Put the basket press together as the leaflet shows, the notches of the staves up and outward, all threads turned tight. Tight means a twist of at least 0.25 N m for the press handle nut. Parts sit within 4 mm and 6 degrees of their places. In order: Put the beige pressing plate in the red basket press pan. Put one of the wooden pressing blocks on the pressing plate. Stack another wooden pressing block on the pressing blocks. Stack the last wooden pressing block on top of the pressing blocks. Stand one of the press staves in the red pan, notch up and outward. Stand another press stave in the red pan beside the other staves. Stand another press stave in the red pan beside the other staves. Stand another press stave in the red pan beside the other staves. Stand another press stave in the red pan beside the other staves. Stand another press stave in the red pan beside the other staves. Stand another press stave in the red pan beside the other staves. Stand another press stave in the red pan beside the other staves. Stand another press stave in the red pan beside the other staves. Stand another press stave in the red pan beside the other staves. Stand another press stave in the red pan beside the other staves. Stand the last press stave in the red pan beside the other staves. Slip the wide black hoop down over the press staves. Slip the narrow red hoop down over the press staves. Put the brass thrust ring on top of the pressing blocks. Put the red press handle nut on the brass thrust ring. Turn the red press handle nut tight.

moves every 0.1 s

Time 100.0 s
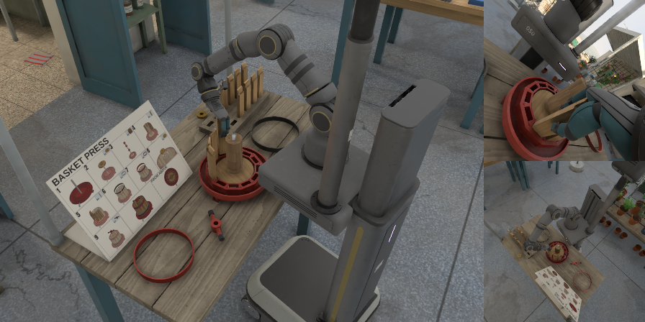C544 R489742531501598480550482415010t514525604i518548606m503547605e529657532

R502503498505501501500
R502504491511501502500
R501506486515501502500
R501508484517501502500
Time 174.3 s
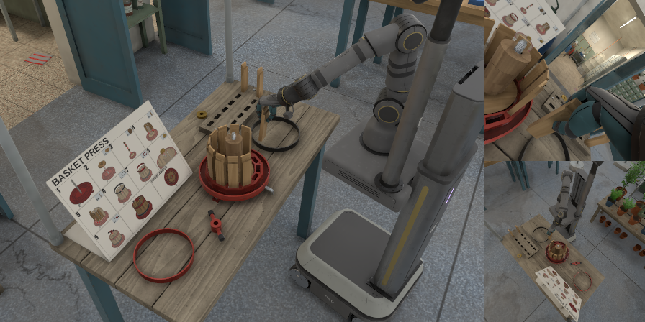C544 R525730533490599513415485550010t513528604i518550606m503551605e621650532

R517497429502500502500
R513498428502500502500
R505499429503500502500
R487501436503500502500
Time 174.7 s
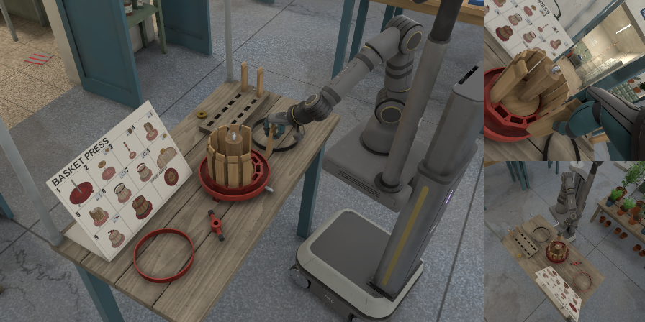C544 R530729510487598516415481549010t513528604i518550606m503551605e616651531

R471505447503500502500
R467515465e435525500
R473522481
R485520493
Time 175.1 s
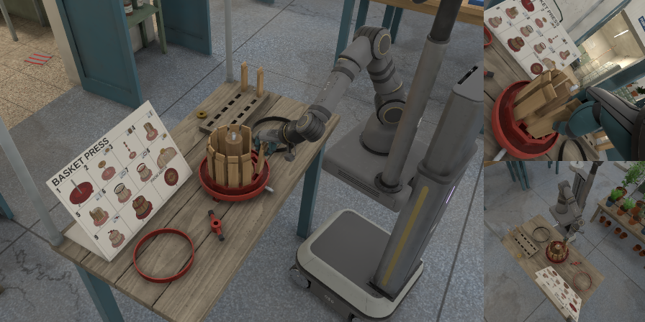C544 R522732496486597519415479549010t513528604i518550606m503552605e596658531

hold
hold
Rt500504499i499496499m500498499
R500500501
